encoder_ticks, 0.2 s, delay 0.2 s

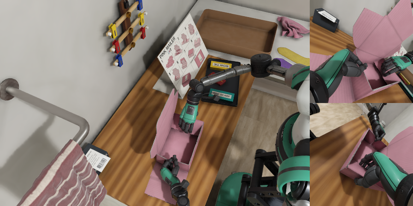R joints 62 40 -69 89 92 -67 -52, 474 -89 54, 0 -7 -100, -1 100 -7, 46, tips 15 14 124, 21 76 125, 4 76 125, -12 72 122, -27 74 109. L joints 10 41 -27 92 128 -30 -14, 491 116 62, 2 -97 -24, -100 -1 -4, 0, tips 29 -49 120, 18 -46 123, 7 -44 72, -10 -40 65, -22 -39 59. Torso joints 294. Base. Camera 323 652 1195, 26 -56 -79, -93 -38 -4
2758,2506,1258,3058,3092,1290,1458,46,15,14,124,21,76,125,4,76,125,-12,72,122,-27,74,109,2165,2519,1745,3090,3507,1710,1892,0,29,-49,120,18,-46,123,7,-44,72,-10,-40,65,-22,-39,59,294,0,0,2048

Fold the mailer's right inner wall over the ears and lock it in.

2751,2494,1267,3023,3124,1280,1438,34,16,30,122,21,70,124,4,74,124,-12,72,122,-27,74,109,2163,2502,1746,3064,3511,1694,1875,0,16,-36,124,16,-57,126,7,-44,72,-10,-40,65,-21,-39,59,293,0,0,2048
